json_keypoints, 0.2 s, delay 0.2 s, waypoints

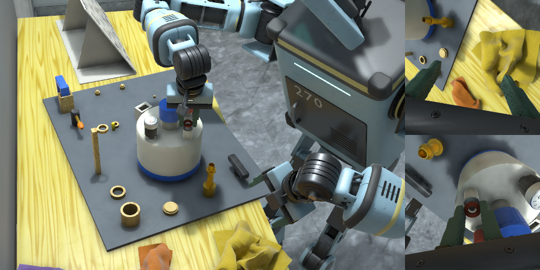R 400 -210 1021, -11 -12 -99, 75 -66 0, 23. L 460 112 1030, -5 -52 -85, 8 85 -52, 90. Base. Camera 1127 541 1911, -54 -52 -67, -73 68 6
{"right": {"points": [413.0, -195.6, 1139.3, 384.2, -195.6, 1020.9, 416.4, -223.9, 1020.8]}, "left": {"points": [465.8, 174.5, 1131.9, 464.1, 158.4, 1000.9, 455.8, 65.2, 1058.6]}, "base": [0.0, 0.0, 0.000]}

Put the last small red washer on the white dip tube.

{"right": {"points": [419.9, -187.7, 1131.4, 386.9, -196.9, 1014.9, 414.8, -221.4, 1014.8]}, "left": {"points": [463.9, 174.2, 1132.2, 463.6, 157.7, 1001.3, 454.3, 64.7, 1059.2]}, "base": [-0.4, -0.3, 0.000]}
